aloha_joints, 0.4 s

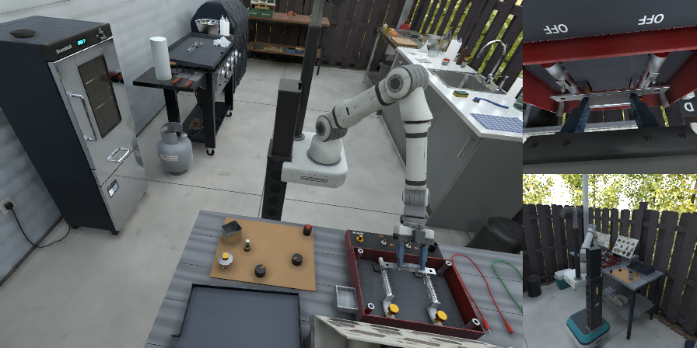R joints 57 36 117 60 -26 -33, 318 -547 966, 1 -71 -71, 100 1 0, 59. Torso joints 568. Base. Camera -154 -1118 1726, -5 77 -63, 99 12 7
[0.988, 0.631, 2.048, 1.054, -0.457, -0.576, 0.54, 0.568, 0.000, 0.000, 0.000]

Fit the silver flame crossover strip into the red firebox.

[0.990, 0.639, 2.052, 1.033, -0.462, -0.554, 0.45, 0.568, 0.000, 0.000, 0.000]
